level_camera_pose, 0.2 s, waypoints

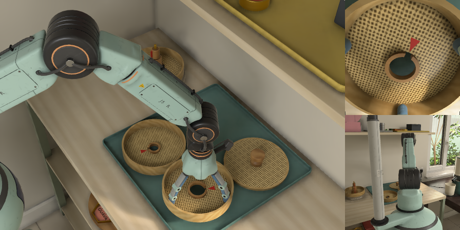R 66 1052 729, 0 100 0, 5 0 -100, 142, tips 0 -83 145, 71 41 146, -71 41 146. Base. Camera 1122, 0 73 68, 100 0 0
R517763432500600500505500400142t500500500i500500500m500500500 B500500500

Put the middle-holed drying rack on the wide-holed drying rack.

Rt500497499i508505496m491505496
